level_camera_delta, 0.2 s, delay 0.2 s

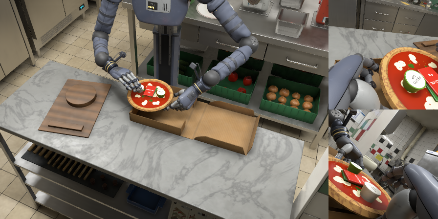R -130 1034 1112, 49 71 -51, 50 -71 -51, 84, tips 15 -3 125, 21 96 126, 4 96 126, -12 97 122, -28 98 106. L 34 1069 1062, -72 64 27, 36 0 93, 52, tips 14 -1 125, 15 -93 125, 6 -44 73, -10 -40 65, -21 -39 59. Base. Camera 1149, 1 72 69, 100 -1 0

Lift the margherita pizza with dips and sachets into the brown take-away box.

R574500485500500500496t501504500i500500500m500500500r500500500l500500500 L573501485500500500501t501500500i501500500m500500500r500500499l500500500 B500500500
